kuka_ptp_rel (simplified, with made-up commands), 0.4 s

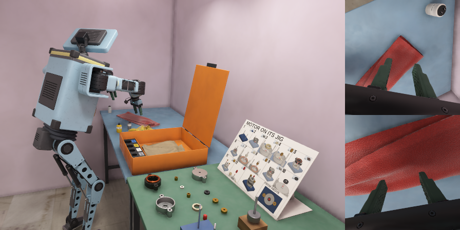R joints 97 -3 -98 60 68 -73 70, 575 47 71, 26 -2 -97, 3 100 -2, 60. L joints 63 40 -40 122 -133 112 172, 469 246 183, 32 7 -95, 81 50 31, 39. Torso joints 461. Base. Camera -682 -1512 642, 70 65 -28, 69 -72 5

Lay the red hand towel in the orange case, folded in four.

R: PTP_REL {A1 -1.38, A2 -2.55, A3 -1.67, A4 -4.70, A5 -0.10, A6 2.95, A7 -3.22}
